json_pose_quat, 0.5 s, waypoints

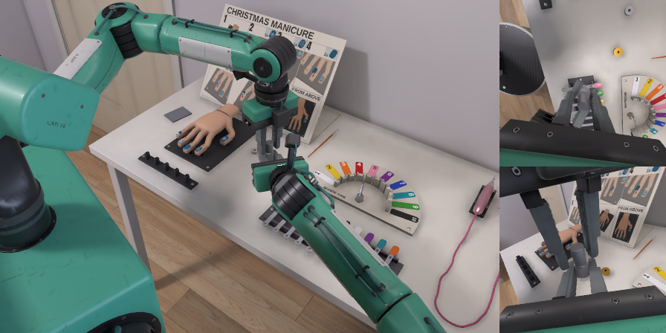R 556 126 149, 40 87 -30, 91 -41 1, 19. L 553 123 185, -1 1 -100, 100 -7 -1, 28. Base. Camera 63 -448 793, 45 59 -67, 79 -61 0
{"right": {"position": [0.556, 0.126, 0.149], "rotation": [0.318, -0.677, -0.438, -0.498], "gripper": 0.019}, "left": {"position": [0.553, 0.123, 0.185], "rotation": [0.006, -0.731, -0.682, 0.002], "gripper": 0.028}, "base": [0.000, 0.000, 0.000]}

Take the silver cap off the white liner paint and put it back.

{"right": {"position": [0.556, 0.126, 0.148], "gripper": 0.014}, "left": {"position": [0.554, 0.123, 0.187], "rotation": [0.005, -0.854, -0.521, 0.002]}}
